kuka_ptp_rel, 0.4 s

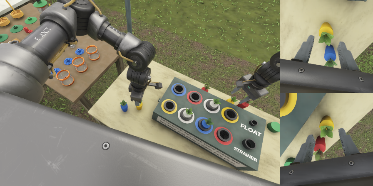R joints 92 35 -126 78 -56 9 6, 572 -362 115, -1 1 -100, 78 63 0, 51. L joints 86 15 -115 114 -68 -14 100, 402 118 115, 0 0 -100, -100 -4 0, 50. Torso joints 836. Base. Camera 113 20 727, 46 15 -87, 31 -95 0

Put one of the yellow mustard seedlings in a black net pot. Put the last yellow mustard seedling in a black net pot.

R: PTP_REL {A1 -3.97, A2 -1.57, A3 -0.20, A4 -4.00, A5 2.50, A6 -0.35, A7 -1.37}
R: GRIP(47.8)
L: PTP_REL {A1 -3.64, A2 -0.28, A3 -1.69, A4 -4.09, A5 2.30, A6 -2.52, A7 -3.77}
L: GRIP(47.1)
